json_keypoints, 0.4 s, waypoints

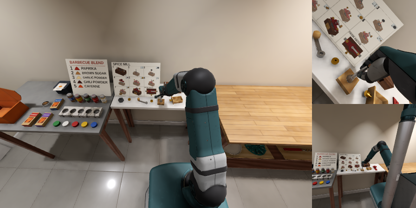R 683 130 86, 15 3 -99, 97 18 16, 0, tips 15 37 124, 17 59 125, 6 44 69. Base. Head 0 49. Camera 18 173 747, 66 0 -75, 0 -100 0
{"arm": {"points": [664.1, 126.7, 204.8, 672.9, 128.4, 84.8, 692.4, 132.0, 87.9], "thumb": [15.2, 37.2, 123.7], "index": [16.5, 59.0, 124.8], "middle": [6.3, 44.1, 69.4]}, "base": [0.0, 0.0, 0.000], "head": [0.002, 0.855]}

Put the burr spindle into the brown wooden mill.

{"arm": {"points": [664.2, 126.4, 220.9, 673.2, 128.1, 100.8, 692.6, 131.6, 104.0], "thumb": [16.1, 47.8, 120.2], "index": [17.8, 48.3, 121.1], "middle": [6.3, 44.1, 65.1]}, "head": [0.001, 0.853]}
